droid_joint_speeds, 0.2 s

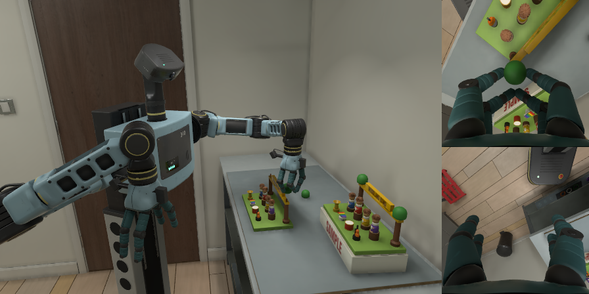R joints 118 102 -87 135 -72 115 127, 280 -371 269, 0 0 -100, 0 100 0, 112, tips 19 -66 131, 19 66 131, -19 66 131, -19 -66 131. L joints 76 42 -69 102 82 -104 -54, 476 169 169, 0 0 -100, 35 94 0, 29, tips 18 22 130, 19 -23 131, -19 -6 126, -19 6 126. Torso joints 676. Base. Camera 675 -825 652, -41 86 -30, 91 41 -5

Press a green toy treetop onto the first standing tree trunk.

[0.00, 0.01, 0.00, 0.00, 0.00, 0.00, -0.01, 0.00, 0.000, 0.000, 0.000, 0.000, 0.000, 0.000, 0.000, 0.000, 0.000, 0.000, 0.000, 0.000, -0.07, -0.02, -0.04, -0.01, -0.07, 0.07, -0.04, 0.87, 0.000, 0.000, 0.000, 0.000, 0.000, 0.000, 0.000, 0.000, 0.000, 0.000, 0.000, 0.000, 0.000, 0.000, 0.000, 0.00]
